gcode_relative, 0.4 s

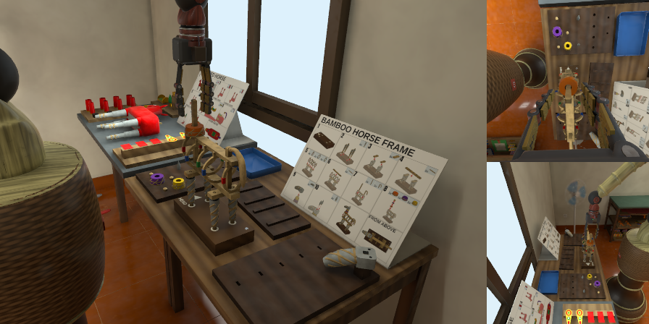R 484 51 1050, -1 1 -100, 100 4 -1, 60. Base. Camera 109 -818 1320, 48 77 -42, 86 -52 2

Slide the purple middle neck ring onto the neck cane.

G91 G1 X-2.6 Y10.9 Z29.5 A0.0 B-0.2 C0.2 S60.2
